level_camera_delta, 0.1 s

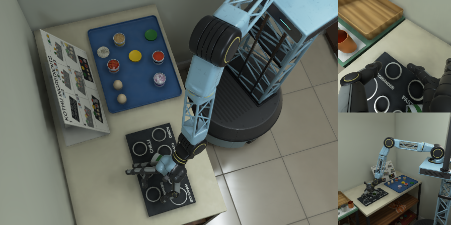R 35 1614 291, -47 71 -53, -80 -8 60, 67, tips 0 -46 176, 30 126 155, 0 44 178, -30 124 157. Camera 1702, 5 93 36, 100 -6 0

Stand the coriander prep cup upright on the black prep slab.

R502489507510494506501t500500500i500500500r500504496
